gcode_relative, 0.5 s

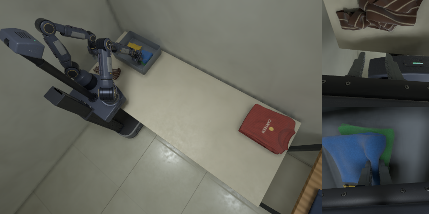R 564 -55 60, 34 0 -94, -94 1 -34, 13. L 277 216 226, -41 0 -91, 0 -100 0, 40. Base. Camera -4 -892 1341, 18 27 -94, 56 -82 -13

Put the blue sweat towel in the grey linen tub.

T1 G91 G1 X-5.6 Y1.1 Z6.6 A-0.2 B2.4 C0.4 S44.2
